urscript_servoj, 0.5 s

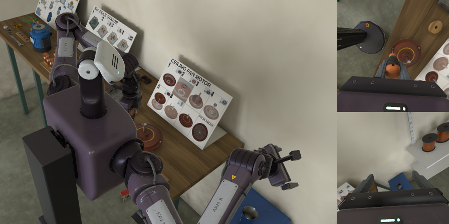R joints 81 112 -53 127 -60 -3 -39, 464 -461 426, 81 -9 -57, -34 -88 -33, 110. L joints 126 56 -120 137 -74 13 101, 340 193 214, 2 -3 -100, 93 37 1, 31. Torso joints 819. Base. Camera -334 -700 1266, 53 52 -67, 75 -65 9
servoj([1.4083, 1.9564, -0.9229, 2.2141, -1.0532, -0.0587, -0.6866]) # right
rq_move(0) # right
servoj([2.1966, 0.9710, -2.0963, 2.3995, -1.2902, 0.2207, 1.7555]) # left
rq_move(182) # left
set_torso([0.819])
set_base([0.000, 0.000, 0.0000])

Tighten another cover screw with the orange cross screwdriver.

servoj([1.4075, 1.9599, -0.9309, 2.2171, -1.0448, -0.0618, -0.6881]) # right
servoj([2.1524, 0.9708, -2.0593, 2.4067, -1.3159, 0.1837, 2.5321]) # left
rq_move(204) # left
set_torso([0.821])
set_base([0.000, 0.000, 0.0002])
